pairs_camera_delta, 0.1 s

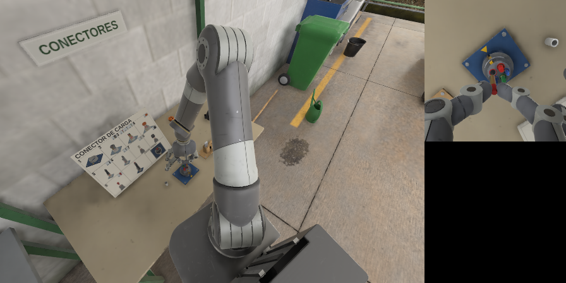R -142 103 945, -7 61 79, -98 10 -17, 4, tips 0 -16 176, 30 97 176, 0 11 178, -30 95 176. Base. Camera 943, 0 -60 -80

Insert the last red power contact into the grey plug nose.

position x=-1 y=+6 z=+6 rotation rx=-0.1 ry=-0.2 rz=+0.1 grip=-4 thumb thumb_x=+0 thumb_y=+10 thumb_z=-4 index index_x=+0 index_y=+0 index_z=+0 middle middle_x=+0 middle_y=-15 middle_z=-7 ring ring_x=+0 ring_y=+0 ring_z=+0 | base forward=+0 left=+0 turn_left=+0.0
